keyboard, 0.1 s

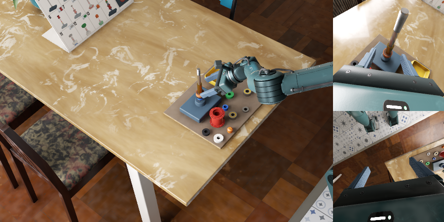R 507 1209 1312, 0 100 0, -79 0 -61, 110. L 14 1443 1264, -74 64 19, 26 1 97, 69. Camera 1573, -7 78 63, 100 9 0

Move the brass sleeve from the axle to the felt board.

L> a6 w2
